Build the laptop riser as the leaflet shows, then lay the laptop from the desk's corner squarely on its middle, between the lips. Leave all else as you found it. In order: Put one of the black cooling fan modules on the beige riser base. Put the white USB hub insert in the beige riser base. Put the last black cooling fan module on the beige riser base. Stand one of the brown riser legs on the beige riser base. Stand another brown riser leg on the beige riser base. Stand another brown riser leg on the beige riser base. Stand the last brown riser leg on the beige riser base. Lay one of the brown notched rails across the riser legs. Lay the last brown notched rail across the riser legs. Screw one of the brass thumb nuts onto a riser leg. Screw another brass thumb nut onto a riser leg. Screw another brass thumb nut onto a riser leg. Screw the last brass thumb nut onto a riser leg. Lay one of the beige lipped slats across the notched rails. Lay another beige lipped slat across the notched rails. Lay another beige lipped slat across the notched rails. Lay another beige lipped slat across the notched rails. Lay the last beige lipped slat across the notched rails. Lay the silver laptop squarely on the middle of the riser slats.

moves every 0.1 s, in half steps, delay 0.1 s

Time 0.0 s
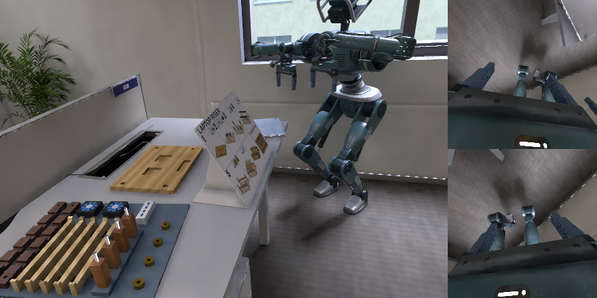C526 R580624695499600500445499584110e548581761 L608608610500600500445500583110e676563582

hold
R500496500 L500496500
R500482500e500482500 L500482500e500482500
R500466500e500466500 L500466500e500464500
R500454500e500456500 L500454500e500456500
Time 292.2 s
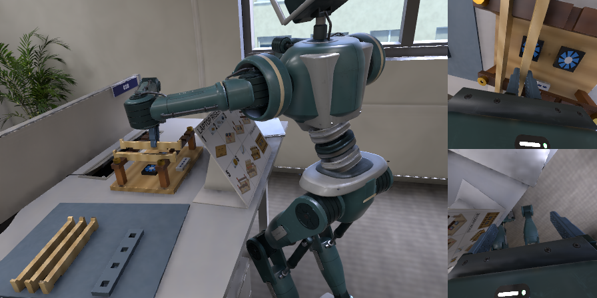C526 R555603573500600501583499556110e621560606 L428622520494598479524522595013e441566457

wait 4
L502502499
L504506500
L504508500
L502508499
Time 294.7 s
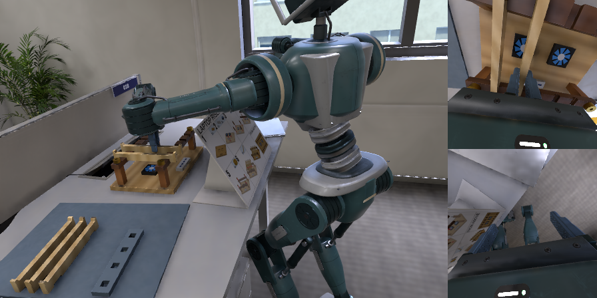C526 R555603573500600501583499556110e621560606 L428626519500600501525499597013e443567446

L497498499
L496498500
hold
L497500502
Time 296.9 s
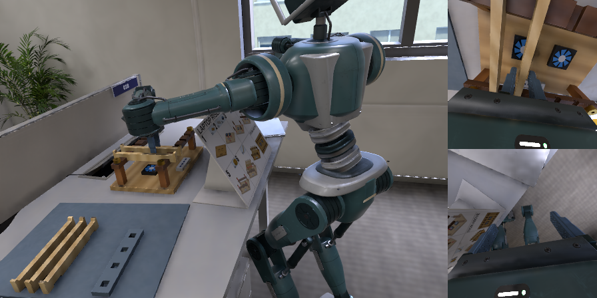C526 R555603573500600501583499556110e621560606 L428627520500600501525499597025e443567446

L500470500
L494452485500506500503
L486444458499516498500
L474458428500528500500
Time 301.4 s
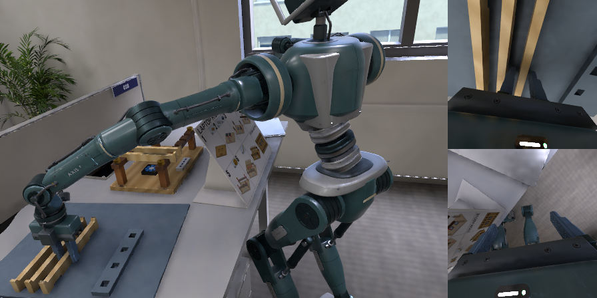C526 R555603573500600501583499556110e621560606 L387649409500600500599500485023e454563421

hold
hold
hold
L501496502
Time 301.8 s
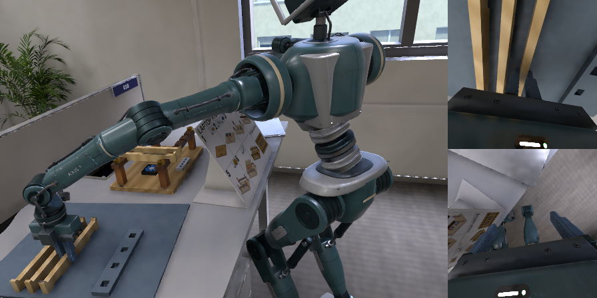C526 R555603573500600501583499556110e621560606 L387649409500600500599500485013e454562421

L502478503500498500500
L505458509499496498500
L514442533501488497500
L523434563501478497500e533482456
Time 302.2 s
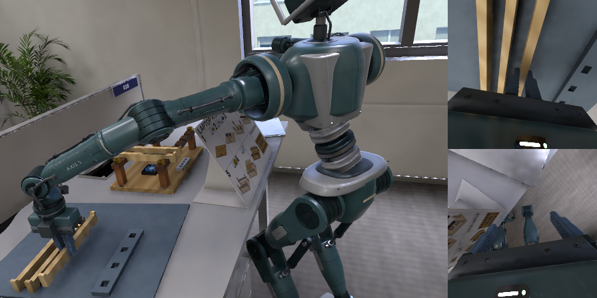C526 R555603573500600501583499556110e621560606 L388643411501600500599499488013e456561418

L533436589502470495500e533484465
L540446606501462493500e521488479
L543452614501460493500e510494490
L542454616502460492500
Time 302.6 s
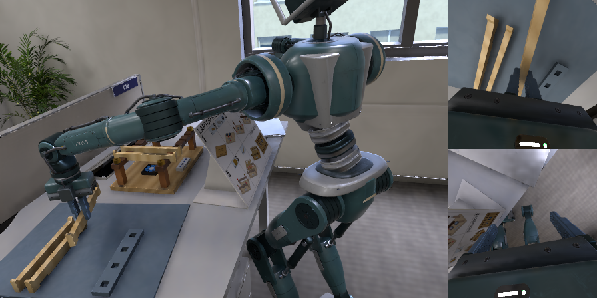C526 R555603573500600501583499556110e621560606 L396630432503600501599497512013e463557410

L545454617502460492500
L545454617502460492500
L542454616502460492500
L543458618502458492500
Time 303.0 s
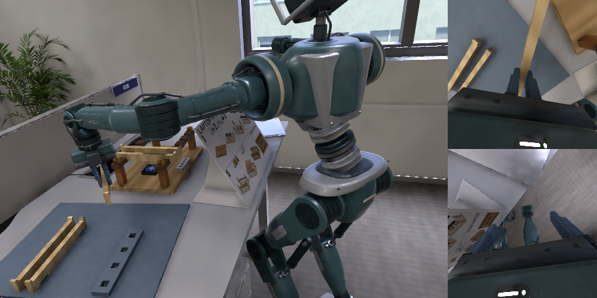C526 R555603573500600501583499556110e621559606 L406618460508600504589491545013e461557413

L544466620503458494500
L543472623506458494500
L544480624506458494500
L543490627506456494500
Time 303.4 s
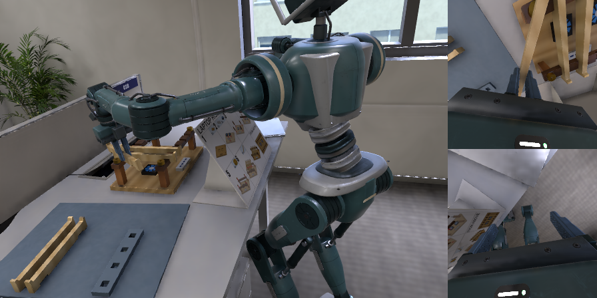C526 R555603573500600501583499556110e621559606 L415612484510599509573487567013e456558418

L542494625507456496500
L542496625507456496500
L542498625507456496500
L542502621507458496500e468508575
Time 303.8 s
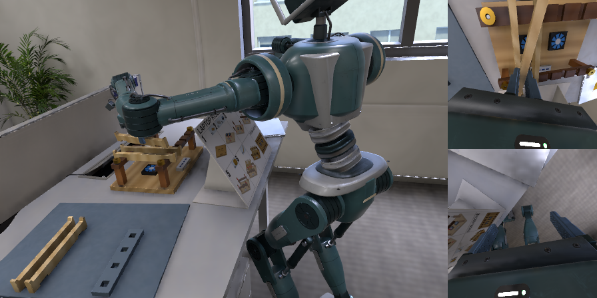C526 R555603573500600501583499556110e621559606 L426611515508598517543481588013e446562435

L535520600505466497500
L526540575503474498500
L513550541502484499500
L502544512
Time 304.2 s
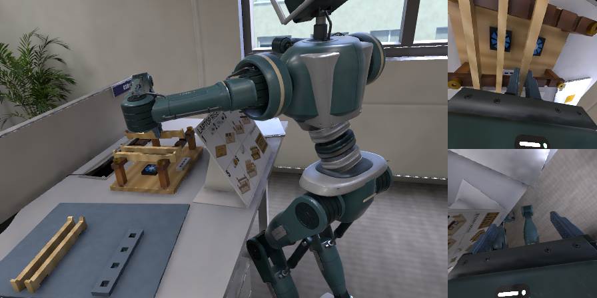C526 R555603573500600501583499556110e621559606 L432618532506598521525478594013e443565447

L499526498
hold
hold
hold
hold
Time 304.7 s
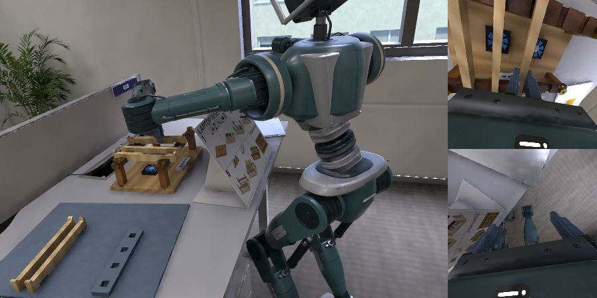C526 R555603573500600501583499556110e621559606 L432621532506598521524478594013e443566447

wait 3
L501504502
L501510502500498500500
L502512499
L501510497
L500508496
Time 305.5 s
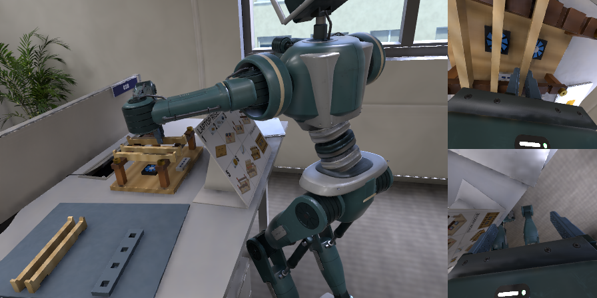C526 R555603573500600501583499556110e621559606 L432623532505597522524478594013e443566447

L500506496496500497500
L499504498488500500500
L501504502479500503500
L500504504476500506500
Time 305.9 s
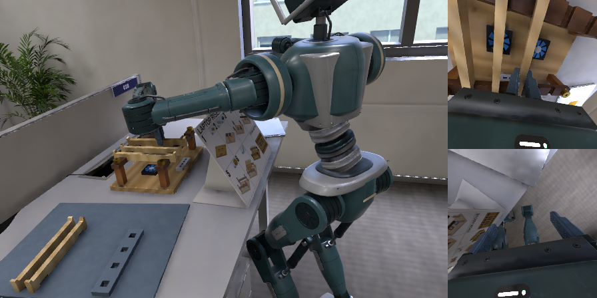C526 R555603573500600501583499556110e621559606 L432624531505599516524484596013e442567451

L502504503476500506500
L501504502484500504500
L501504502492500502500
L501506502
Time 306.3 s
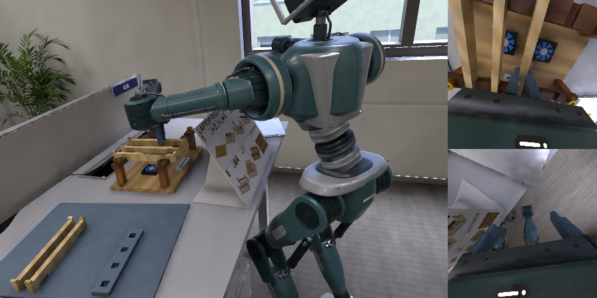C526 R555603573500600501583499556110e621559606 L432625532500600501524499597013e441567458

L501508502499500498500
hold
hold
hold
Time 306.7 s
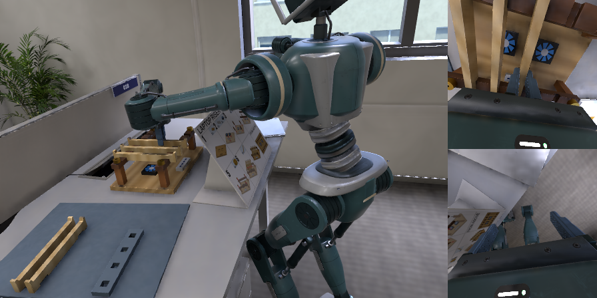C526 R555603573500600501583499556110e621559606 L432625532499600500524500597013e441567458

L500500500
L500498500
L497498502
L495500503
L497500502
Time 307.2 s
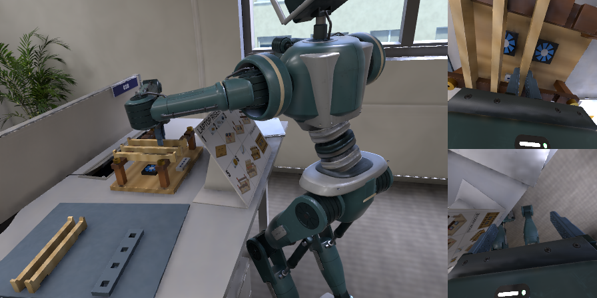C526 R555603573500600501583499556110e621559606 L431625532500600500524500597013e441567458

hold
hold
L498500501
hold
hold
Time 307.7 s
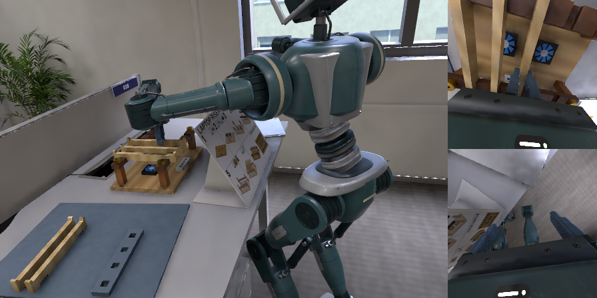C526 R555603573500600501583499556110e621559606 L431625532501600500524500597013e441567458

L501504502
L501506502
L500508500
L500508500501500502500
